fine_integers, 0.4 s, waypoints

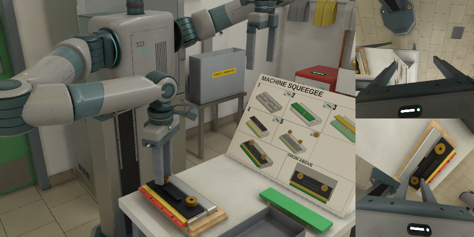R 436 -273 65, 0 0 -100, 29 -96 0, 38. L 452 204 296, 0 0 -100, 0 100 0, 128. Base. Camera 1005 -836 579, -62 68 -39, 75 67 -2
43559,-27324,6471,31058,4629,-37,3784,45177,20419,29579,27,-31401,-8,12800,0,0,0

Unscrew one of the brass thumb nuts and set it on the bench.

43547,-27324,6472,29334,-11194,8,3784,45170,20428,29586,24,-31397,-4,12800,11,6,3
